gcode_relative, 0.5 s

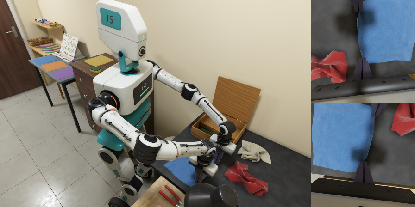R 527 -142 23, 0 0 -100, 95 -30 0, 2. L 593 27 23, 0 0 -100, -95 30 0, 2. Base. Camera 543 -703 883, -35 74 -58, 91 42 0

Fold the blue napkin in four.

T1 G91 G1 X0.0 Y0.0 Z0.0 A0.0 B0.0 C0.0 S11.9
T2 G91 G1 X0.0 Y0.0 Z0.0 A0.0 B0.0 C0.0 S16.9
